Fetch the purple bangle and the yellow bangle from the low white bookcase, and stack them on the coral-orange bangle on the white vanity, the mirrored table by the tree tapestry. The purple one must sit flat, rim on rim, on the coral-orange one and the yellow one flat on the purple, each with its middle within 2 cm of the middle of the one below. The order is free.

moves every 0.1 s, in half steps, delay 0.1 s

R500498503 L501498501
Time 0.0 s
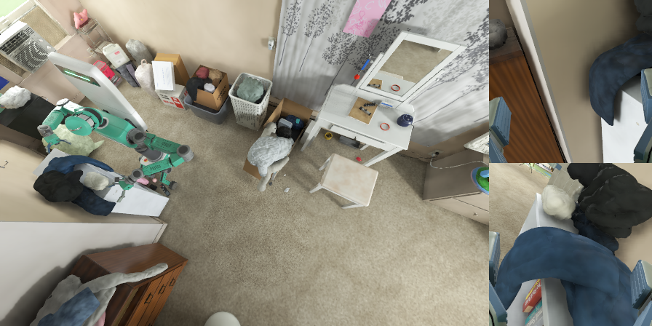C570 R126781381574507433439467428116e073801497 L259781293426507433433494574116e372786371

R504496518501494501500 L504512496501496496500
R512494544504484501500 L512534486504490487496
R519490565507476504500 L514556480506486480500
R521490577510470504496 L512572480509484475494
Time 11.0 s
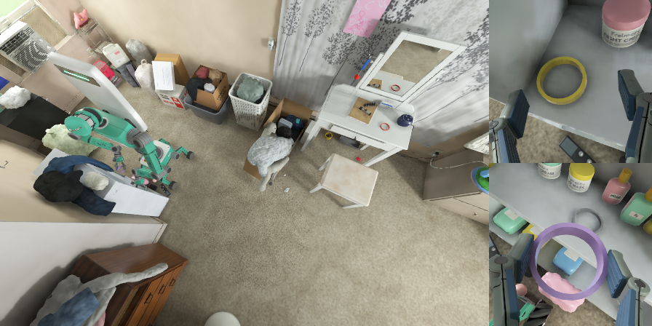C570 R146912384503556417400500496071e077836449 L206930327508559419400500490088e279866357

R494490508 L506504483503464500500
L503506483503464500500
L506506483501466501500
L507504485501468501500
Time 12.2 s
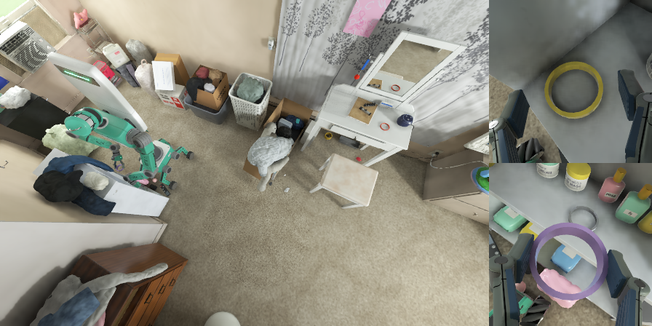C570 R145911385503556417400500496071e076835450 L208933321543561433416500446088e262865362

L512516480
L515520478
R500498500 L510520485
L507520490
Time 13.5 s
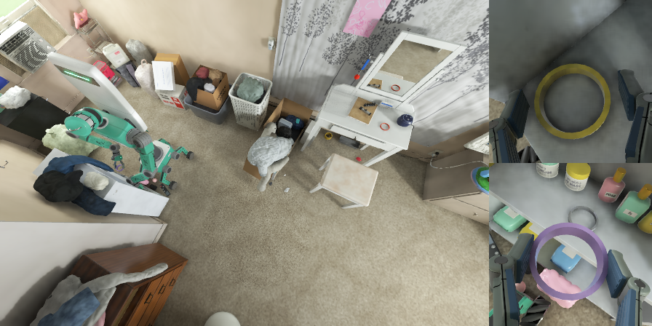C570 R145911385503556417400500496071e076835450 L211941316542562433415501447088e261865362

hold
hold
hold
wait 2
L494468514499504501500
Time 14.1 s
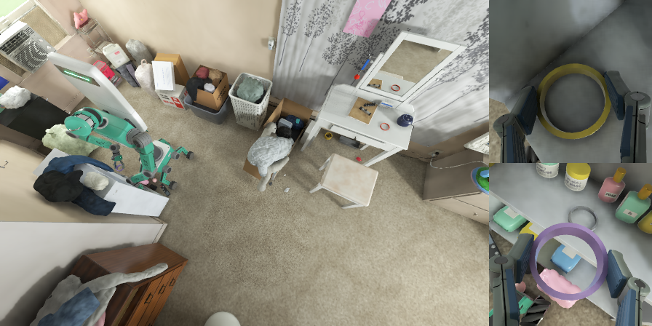C570 R145911385503556417400500496071e076835450 L211941316542562434415501447067e261865362

L490442527499510501500
L490448530499522501500e548508492
L495470524499532499500e548508495
L498484524497536500500
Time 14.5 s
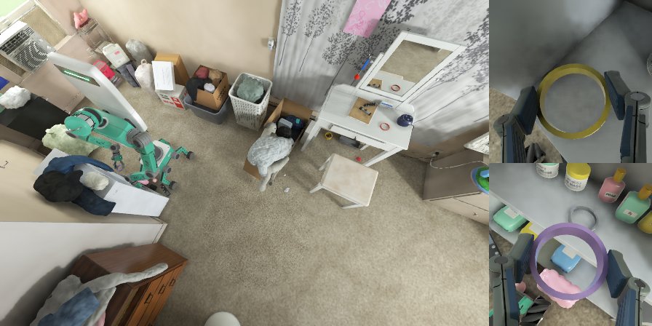C570 R145911385503556417400500496071e076835450 L209933320534562429410500457067e270866360

L500488523497538500500
L500490523497538500500
R504496499 L498490521497538500500
R520496492 L497490523497538500500
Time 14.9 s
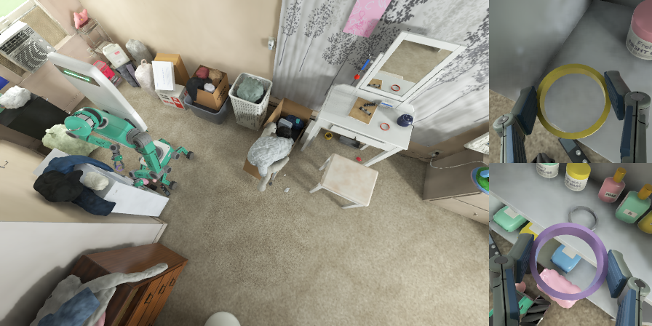C570 R145911385503556417400500496071e076835450 L209931325513560421401499483067e281866357

R536498482500498500500e517522483 L500490523497538500500
R550498477 L504486524499538501500
R557496473500496500500 L512480530499538501500
R563496470 L529470542497538500500
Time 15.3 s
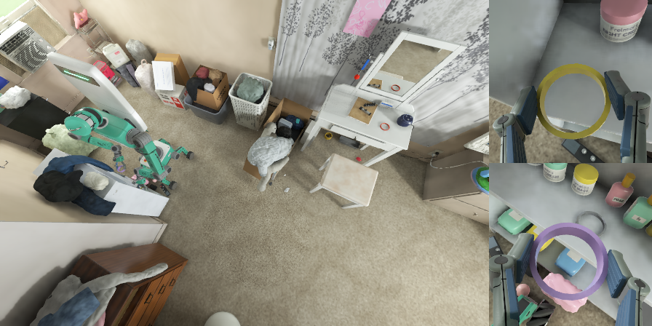C570 R153911381504556417400500495071e081840444 L209928330491559420401499511067e291863353

R563496470500498500500 L547460549496538501500
R561496471500498500500 L557452553496538501500
R556496474500496500500 L560450553497536503500e589464483
R551496475 L556454552499534501500e584464486
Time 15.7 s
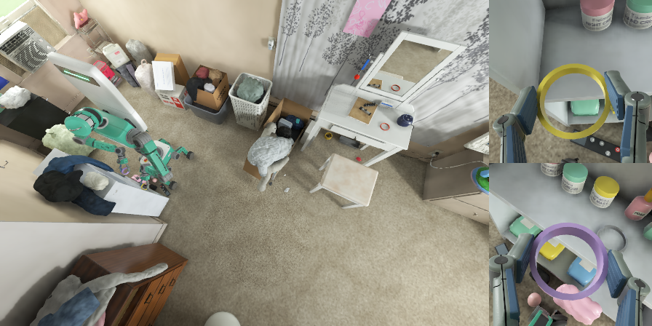C570 R166911374506556417400500493071e088847436 L218920341469557424407499538067e309857348

R546496478 L553458549497532500500
R539498482500498500500 L543462542496528501500
R533496485 L535468533497522503500
R519496490 L521482519499512501500
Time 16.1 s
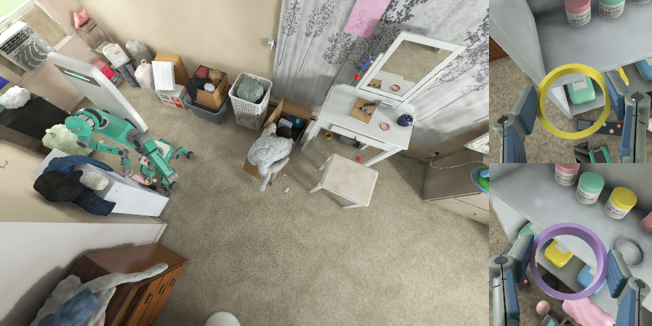C570 R175911370507556417400500491071e094851430 L229912351452556432418499557067e322849345

hold
R499498501
hold
B499500500
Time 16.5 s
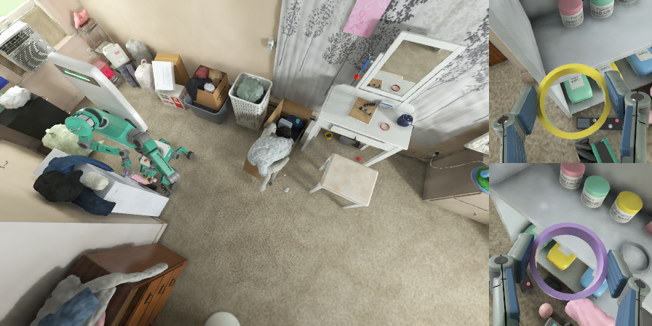C570 R176911369507556417400500491071e094851430 L230911352450556434420499560067e323849345

B492503502
B478508505
B464513508
B453517510
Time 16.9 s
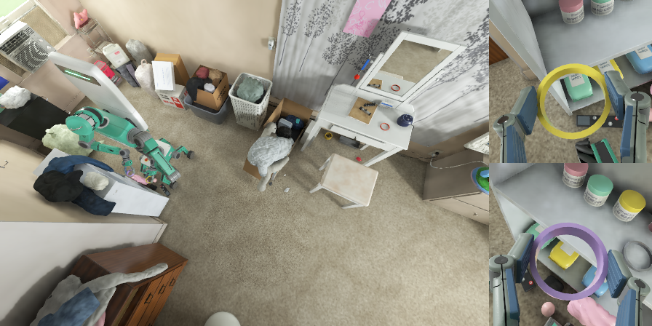C570 R180911373509556418401501490071e100851434 L235911357451556433419499559067e330849353

B447519511
B447519511
R501498501 B453516510
B464512508
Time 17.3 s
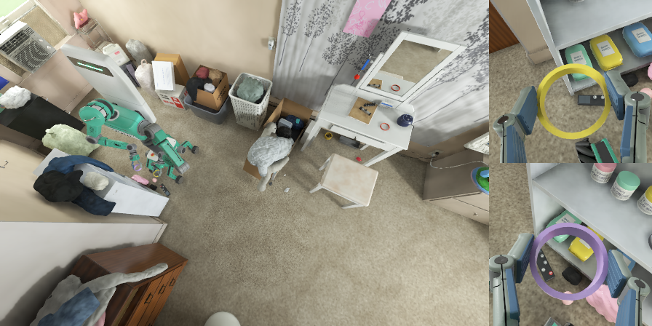C570 R198910389511556418401500487071e115851447 L253911374453555432417499556067e347849373

B478507505
B492504503
B501507507
B504516514
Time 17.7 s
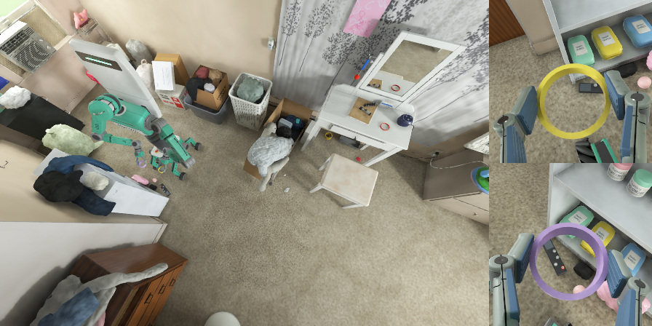C570 R205911395512556418401500486071e120851450 L260911381454556431417499555067e353849379

B505528522
B506538529
B507546536
B507552542
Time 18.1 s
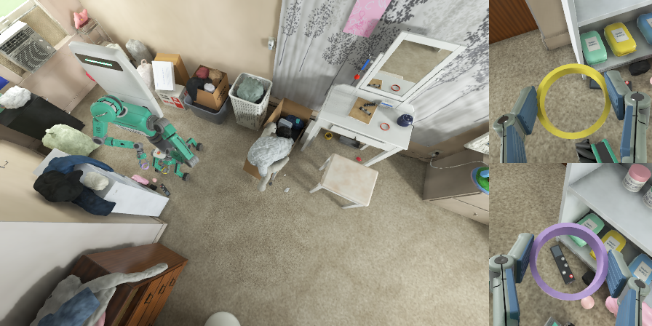C570 R220911386518556419402500478071e134851432 L275911376459556428413499549067e372848381

B508557548
B508562552
B508567555
B509570557
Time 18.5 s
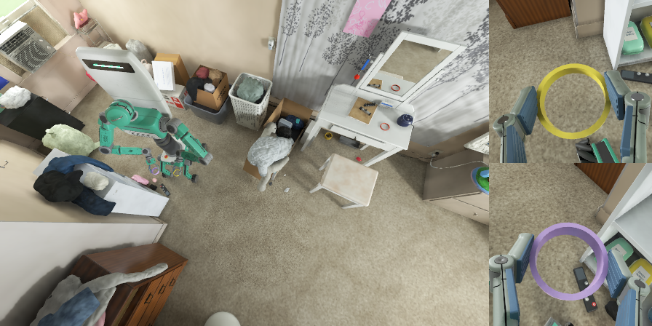C570 R253911372529556422406500465071e163851405 L310911370469556423407499536067e406848390

B509571559
B509571559
B508569557
B508566554
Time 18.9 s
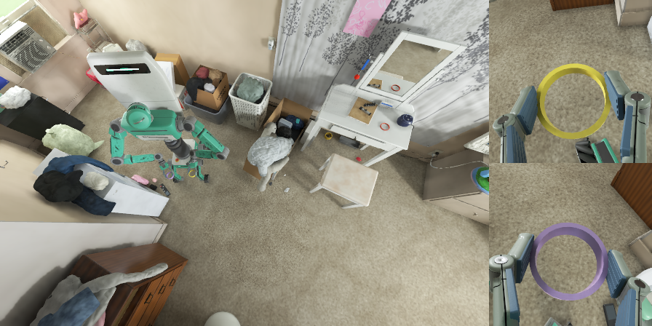C570 R295911362542556428414500450071e200851380 L351911370483556419402499520067e442849405

B508561551
B508556547
B507550541
B506542535
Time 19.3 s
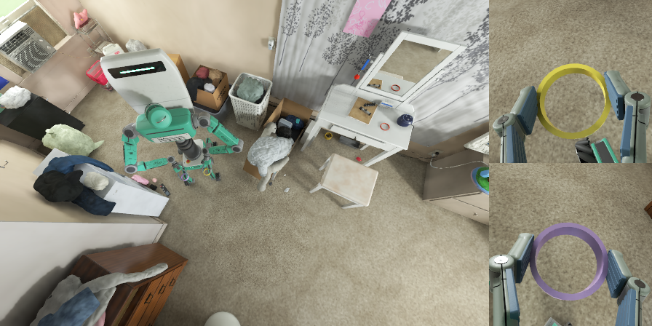C570 R332911360552556435422500438071e233851364 L386911375495556417400499506067e469849422

B504533528
B503524520
B502514512
B502505505
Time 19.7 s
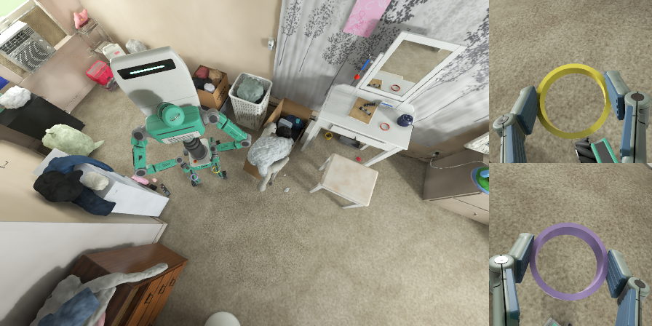C570 R350911361556556439427500432071e249851358 L404911380501556417400499498067e481849432

B504500502
B508500504
B514500508
B519501511
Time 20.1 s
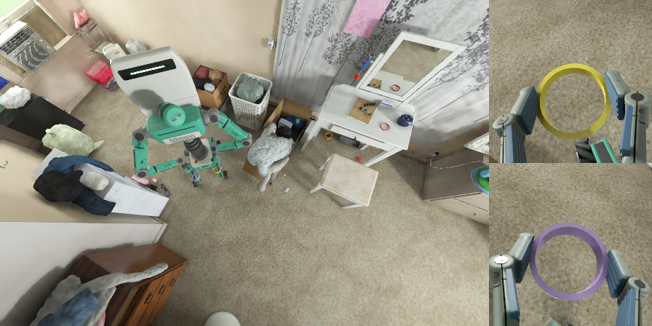C570 R352911359557556440428500431071e251851354 L405911379502556417400499497067e482849430

B524500515
B530500518
B535500521
B540500524
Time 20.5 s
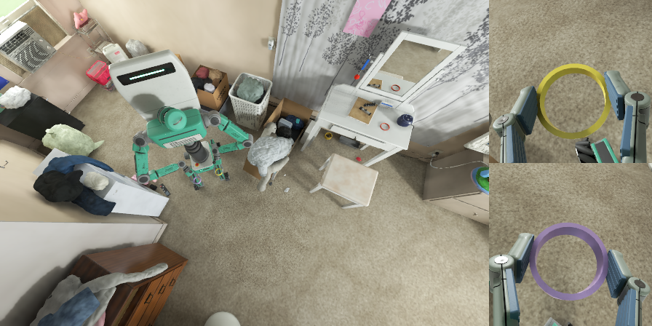C570 R359911348560556443431500428071e259851337 L411911371506556417400499492067e486849426

B544500527
B548500529
B552500531
B557501534
